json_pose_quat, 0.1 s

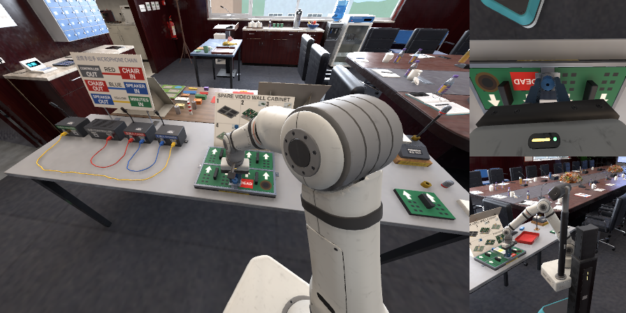R 335 428 854, 0 0 -100, -51 86 0, 27. Base. Camera -9 196 1428, 58 39 -71, 56 -83 0
{"arm": {"position": [0.335, 0.428, 0.854], "rotation": [0.001, -0.266, 0.964, 0.001], "gripper": 0.027}, "base": [0.000, 0.000, 0.000]}

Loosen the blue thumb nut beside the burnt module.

{"arm": {"position": [0.335, 0.429, 0.855], "rotation": [0.000, -0.358, 0.934, 0.005], "gripper": 0.042}}
